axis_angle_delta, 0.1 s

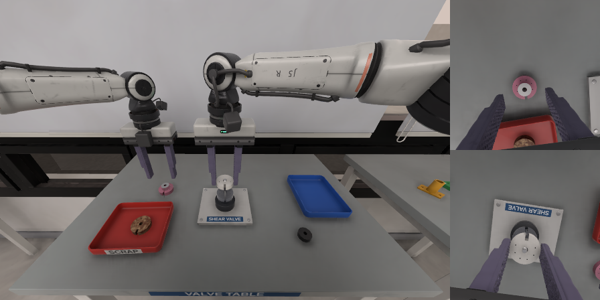R 469 4 108, 0 0 -100, -1 100 0, 47. L 530 205 75, 0 -1 -100, 1 -100 1, 65. Base. Camera 159 1 385, 86 1 -51, 1 -100 0

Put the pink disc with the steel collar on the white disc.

right position: 0.1 0.0 -0.4; rotation: -0.16 0.93 0.32 0.2; gripper: 3.7
left position: 0.1 0.0 0.0; rotation: -0.12 -0.99 0.01 0.2
base: 0.0 0.0 0.0
